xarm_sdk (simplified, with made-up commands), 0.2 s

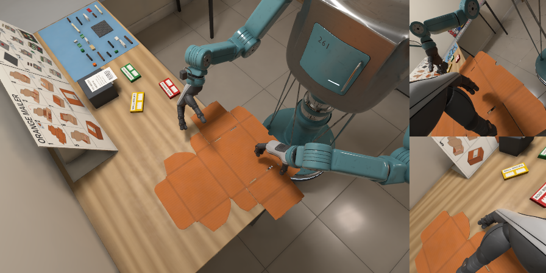R 589 -171 111, 33 81 -48, 41 -58 -70, 96, tips 15 -12 123, 21 106 124, 4 106 126. L 461 95 47, 16 3 -99, -3 100 3, 83, tips 15 2 125, 21 -96 125, 4 -96 125. Base. Camera 801 225 892, -24 -38 -89, -77 63 -6
right.set_servo_cartesian([588.9, -170.9, 110.7, -124.1, -31.8, -2.5])
right.set_gripper_position(850)
right.move_thumb(15.1, -12.0, 123.1)
right.move_index(21.2, 105.6, 124.2)
right.move_middle(3.9, 106.4, 125.8)
left.set_servo_cartesian([460.5, 95.2, 47.3, 178.4, 9.5, -178.7])
left.set_gripper_position(735)
left.move_thumb(15.2, 2.1, 124.6)
left.move_index(20.7, -95.6, 125.4)
left.move_middle(4.2, -96.2, 125.3)
base.move(0.0, 0.0, 0.0)

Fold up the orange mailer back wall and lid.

right.set_servo_cartesian([609.0, -173.2, 112.5, -118.4, -28.5, -10.2])
right.move_thumb(15.0, -12.0, 123.1)
right.move_middle(4.0, 106.6, 125.8)
left.set_servo_cartesian([425.4, 60.2, 41.6, 179.9, 5.1, -180.1])
left.set_gripper_position(734)
left.move_thumb(15.4, 1.7, 124.5)
left.move_index(20.7, -95.4, 125.3)
left.move_middle(4.2, -95.9, 125.3)
base.move(0.2, 0.0, 0.0)
